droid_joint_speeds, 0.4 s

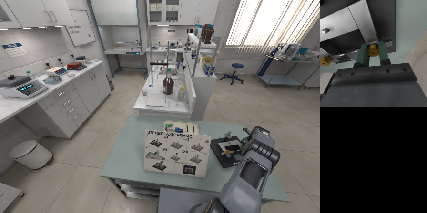R joints 41 77 42 -1 61 128, 532 -410 72, 0 -1 -100, 20 -98 1, 26. Torso joints 592. Base. Camera 25 177 830, 77 10 -63, 13 -99 0

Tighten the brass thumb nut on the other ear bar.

[0.00, 0.02, -0.03, 0.00, 0.02, 0.01, 0.61, 0.000, 0.000, 0.000, 0.000]
